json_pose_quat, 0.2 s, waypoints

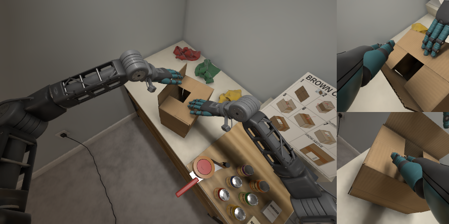R 528 -117 1007, -3 -5 -100, 58 81 -6, 30, tips 56 104 74, 27 144 97, 5 154 101, -18 145 97. L 596 97 1101, 1 2 -100, -78 63 1, 30, tips 56 -104 74, 27 -144 96, 5 -153 102, -18 -145 97. Base. Head 10 62. Camera 224 11 1598, 46 8 -88, 17 -98 0
{"right": {"position": [0.528, -0.117, 1.007], "rotation": [0.007, -0.306, -0.951, 0.031], "gripper": 0.030, "thumb": [0.056, 0.104, 0.074], "index": [0.027, 0.144, 0.097], "middle": [0.005, 0.154, 0.101], "ring": [-0.018, 0.145, 0.097]}, "left": {"position": [0.596, 0.097, 1.101], "rotation": [0.007, -0.431, 0.902, 0.007], "gripper": 0.030, "thumb": [0.056, -0.104, 0.074], "index": [0.027, -0.144, 0.096], "middle": [0.005, -0.153, 0.102], "ring": [-0.018, -0.145, 0.097]}, "base": [0.000, 0.000, 0.000], "head": [0.174, 1.082]}

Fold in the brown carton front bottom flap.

{"right": {"position": [0.524, -0.121, 0.997], "rotation": [0.022, -0.309, -0.949, 0.060], "gripper": 0.015, "thumb": [0.055, 0.104, 0.074], "index": [0.027, 0.143, 0.097], "middle": [0.003, 0.136, 0.118], "ring": [-0.018, 0.146, 0.097]}, "left": {"position": [0.618, 0.138, 1.113], "rotation": [0.001, -0.301, 0.953, 0.030], "index": [0.027, -0.144, 0.097]}}
